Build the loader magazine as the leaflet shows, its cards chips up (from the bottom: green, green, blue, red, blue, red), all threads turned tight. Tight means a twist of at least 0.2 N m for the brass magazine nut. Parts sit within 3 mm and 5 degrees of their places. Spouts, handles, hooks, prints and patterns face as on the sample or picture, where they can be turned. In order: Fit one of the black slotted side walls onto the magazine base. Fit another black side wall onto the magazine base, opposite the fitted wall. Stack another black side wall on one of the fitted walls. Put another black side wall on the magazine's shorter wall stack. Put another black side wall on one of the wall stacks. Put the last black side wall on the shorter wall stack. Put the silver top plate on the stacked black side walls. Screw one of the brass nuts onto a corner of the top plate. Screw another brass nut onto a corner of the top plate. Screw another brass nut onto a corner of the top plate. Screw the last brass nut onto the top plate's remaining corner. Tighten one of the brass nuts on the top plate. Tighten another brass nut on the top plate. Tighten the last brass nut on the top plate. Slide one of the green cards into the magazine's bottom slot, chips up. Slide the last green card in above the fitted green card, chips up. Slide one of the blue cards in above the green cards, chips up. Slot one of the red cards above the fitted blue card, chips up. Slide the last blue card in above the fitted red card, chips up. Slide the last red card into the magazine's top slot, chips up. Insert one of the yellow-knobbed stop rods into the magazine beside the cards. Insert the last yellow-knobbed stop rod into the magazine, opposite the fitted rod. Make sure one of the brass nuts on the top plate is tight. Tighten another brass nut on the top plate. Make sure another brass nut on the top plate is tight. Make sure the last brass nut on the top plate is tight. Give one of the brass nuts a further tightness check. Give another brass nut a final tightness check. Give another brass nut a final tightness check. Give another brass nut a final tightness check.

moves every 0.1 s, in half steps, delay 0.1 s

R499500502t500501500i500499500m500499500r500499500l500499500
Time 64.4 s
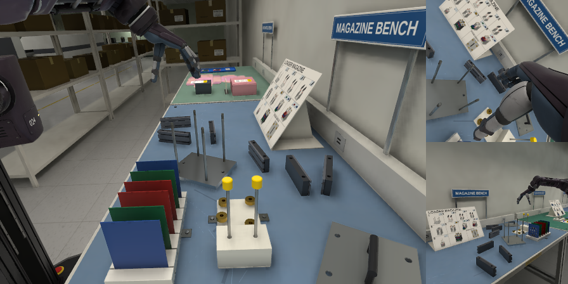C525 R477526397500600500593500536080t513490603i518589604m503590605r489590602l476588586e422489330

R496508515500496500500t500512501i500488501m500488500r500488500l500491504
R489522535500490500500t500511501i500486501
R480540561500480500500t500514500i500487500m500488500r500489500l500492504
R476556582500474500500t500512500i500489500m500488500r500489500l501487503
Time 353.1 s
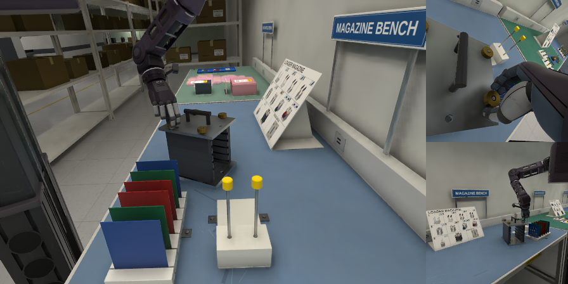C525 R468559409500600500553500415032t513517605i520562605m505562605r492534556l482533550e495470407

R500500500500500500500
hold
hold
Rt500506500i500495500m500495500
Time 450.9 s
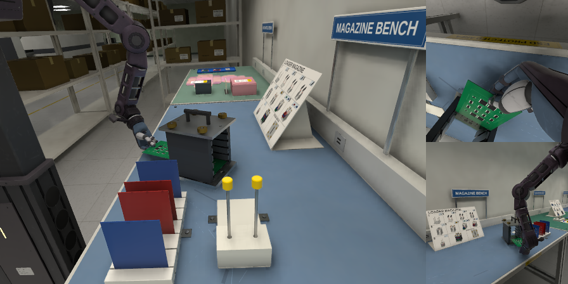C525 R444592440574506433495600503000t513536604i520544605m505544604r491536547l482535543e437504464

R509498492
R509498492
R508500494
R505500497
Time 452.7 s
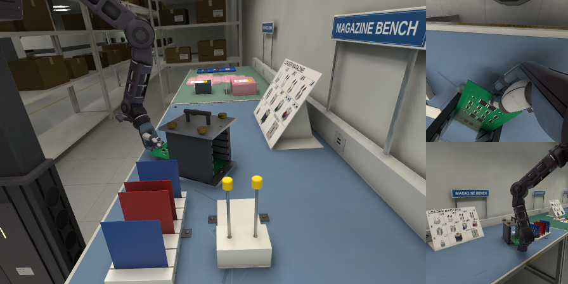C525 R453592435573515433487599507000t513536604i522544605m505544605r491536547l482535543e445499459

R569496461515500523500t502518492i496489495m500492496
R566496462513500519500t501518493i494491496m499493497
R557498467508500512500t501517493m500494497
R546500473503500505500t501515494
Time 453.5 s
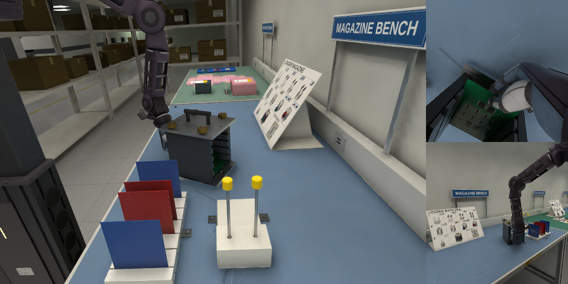C525 R469592426570530435474595516000t513535604i521545606m506545605r491536547l482535543e454491450

hold
Rt501507498i498495498m500497499
Rt500501500i500501500m501500500
Rt500498500i500502500m500502500
Rt500496500i500504500m500504500
Rt500492499i500507499m500508499r500500501l500499501
Rt499492500m500506500r500500503l501497503
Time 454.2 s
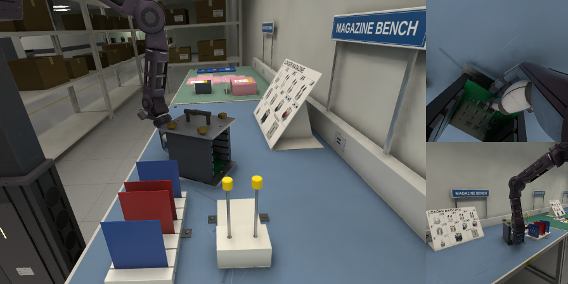C525 R469592426570530435474595516005t513531605i521549605m506549605r491536547l482535543e454491450

Rt499495500i499504500r500499504l500499503
Ri499501500m499501500r500498506l500499503
Rl500500505
Ri500499500
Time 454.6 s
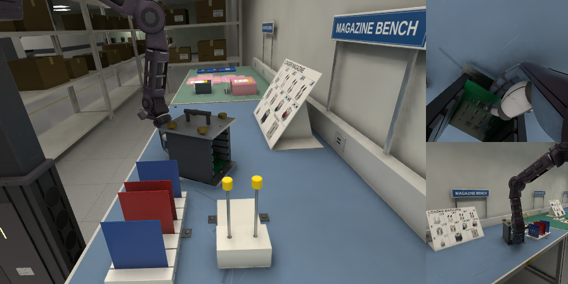C525 R469592426570530435474595516014t512526604i520553605m505553605r491534553l482533547e454491450

R489498507r500500502
R471498515e494502516
R463492516
R471478504
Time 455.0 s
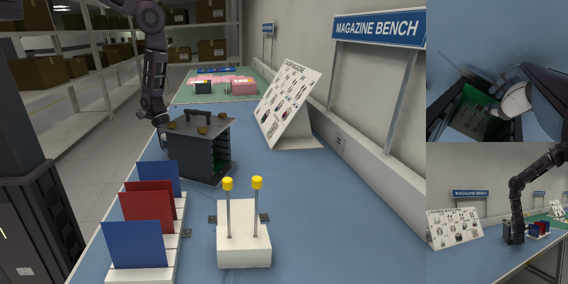C525 R465592428570530435474595516014t512526605i520552605m505553605r491534555l482533550e454491452

R484474494
R494482495
hold
hold
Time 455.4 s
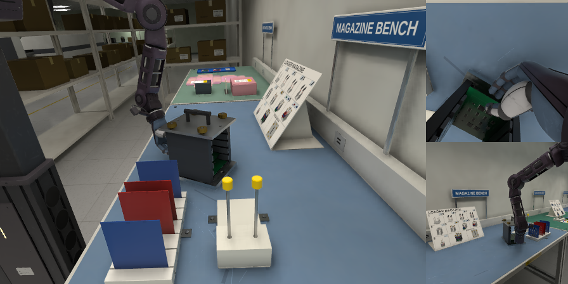C525 R463589427570530435474595516014t512526605i520552605m505553605r491534555l482533550e455488452

hold
R507498495
R517498489
R523498485
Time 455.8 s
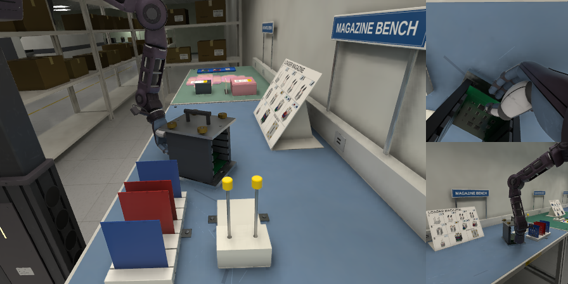C525 R465588426570530435474595516014t512526605i520552605m505553605r491534555l482533550e456488451

R522500487499500502500
R517500489
R516500490
R511498493
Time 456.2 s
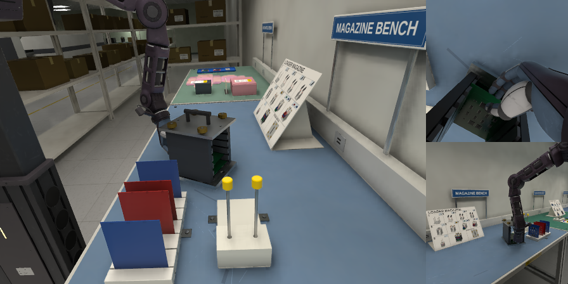C525 R469588424570530435473595515014t512526605i520552605m505553605r491534555l482533550e456488450

hold
hold
hold
R478498510t500502500
R459492518499498502500t500501500m500499500
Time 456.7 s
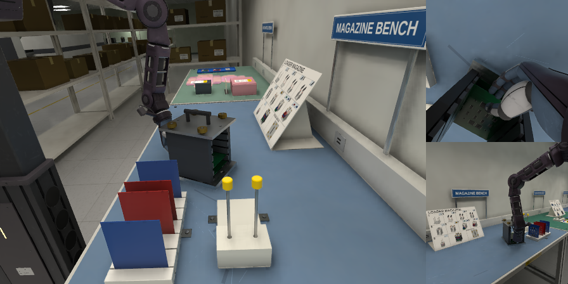C525 R469588424570530435474595515014t512526605i520552605m505553605r491534555l482533550e457487449

R436472514493482512500
R426446498484462528500
R427422475477442543500
R435410456470430551500
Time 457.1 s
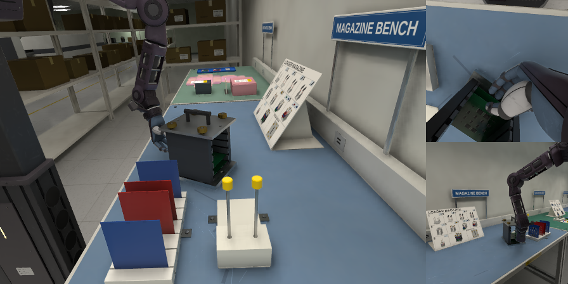C525 R458582425575534444461592504012t513527604i520552605m505552605r491534555l482533550e459482449

R448412441468426554500e534442447
R456418431466424555500
R466432422468424557500
R474444413468422557500
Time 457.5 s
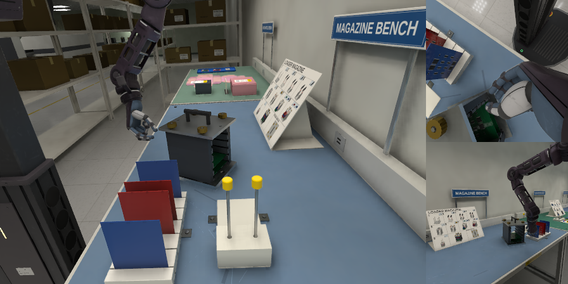C525 R449567415580554474440571463012t513527604i520552605m505552605r491534555l482533550e465472440

R489464402469424555500e513466451
R505480395468424554500e509474455
R526492391466424555500e507476461
R542500397466424555500e505480470
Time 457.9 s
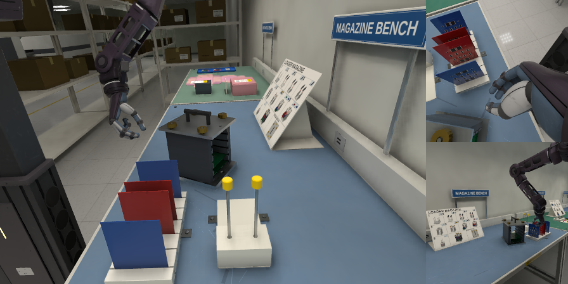C525 R447561397563578496449538423012t513527604i520552605m505552605r491534555l482533550e467467432

R559504408469426555500
R564506421470430554500
R560504441477442543500
R546504458481456531500
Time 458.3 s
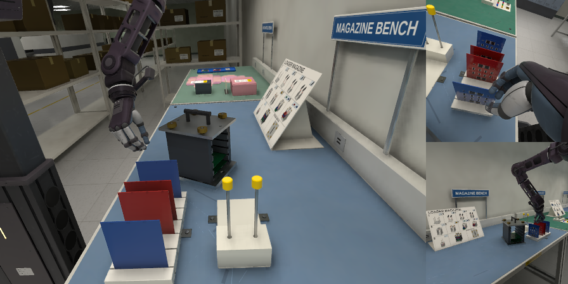C525 R457563380532595502484507402012t513527604i520552605m505552605r491534555l482533550e467464429

R527500478489474517500
R509500492
hold
hold
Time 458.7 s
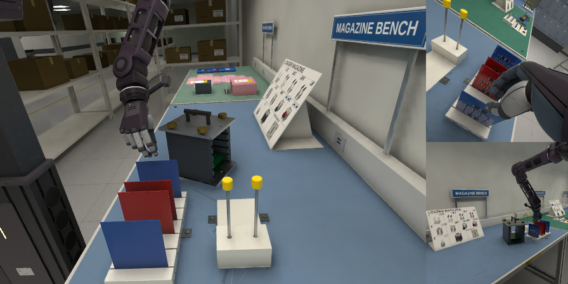C525 R462563376521598500499500400012t513527604i520552605m505552605r491534555l482533550e467464429

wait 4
R497498503
hold
hold
hold
R499518502499500502500
R499538502
